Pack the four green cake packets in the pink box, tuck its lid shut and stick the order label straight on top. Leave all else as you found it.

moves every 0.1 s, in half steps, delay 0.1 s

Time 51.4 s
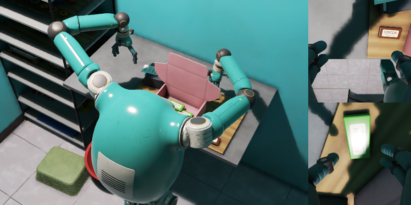C549 R575867594483598495502495400066t500458646i512541647m488541647e599808524 L461825615500600500584500445102t500561646i512441647m488441647e391763588

R503536497
R502532499
R502526499
R500514500
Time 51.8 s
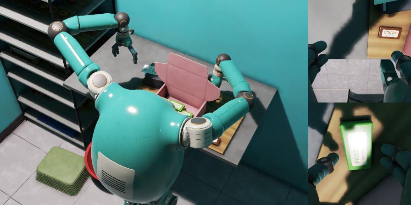C549 R576874594483598494502495400066t500458646i512541647m488541647e598812524 L461825615500600500584500445102t500561646i512441647m488441647e391763588

hold
hold
R500500500t500504500i500496500m500496500
Rt500512500i500488500m500488500
Rt500512500i500488500m500488500
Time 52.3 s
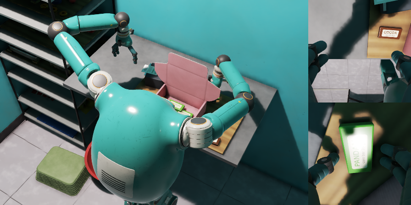C549 R576874594483598495502495400058t500462646i512537647m488537647e598812524 L461825615500600500584500445102t500561646i512441647m488441647e391763588

Rt500512500i500488500m500488500
Rt500511500i500488500m500488500
Rt500503499i500497499m500498499
Rt500505498i500497499m500497499
Ri500497498
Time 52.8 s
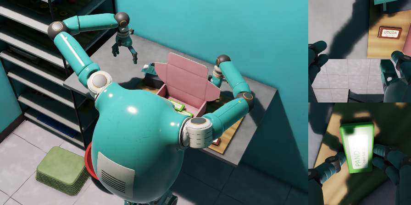C549 R576874594483598495502495400041t500470646i512528647m488529647e598812524 L461825615500600500584500445102t500561646i512441647m488441647e391763588

Rt500508498i500494499m500494499
hold
hold
R500480500
R500458500
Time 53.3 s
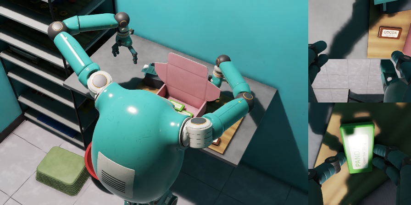C549 R576874594483598494502495400040t500471645i512528647m488528647e598811524 L461825615500600500584500445102t500561646i512441647m488441647e391763588

R501438502
R502426499
R505408496500502500500
R512402487500508500500e521448488
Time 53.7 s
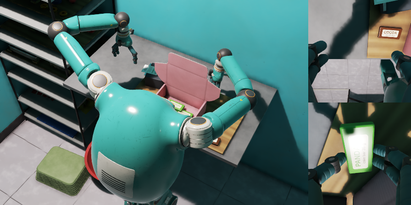C549 R576859594483598495502495400040t500471645i512528647m488528647e600804524 L461825615500600500584500445102t500561646i512441647m488441647e391763588

R527412464500522500500e539452462
R543426442498536501500
R554436431498544501500
R557440428500546500500
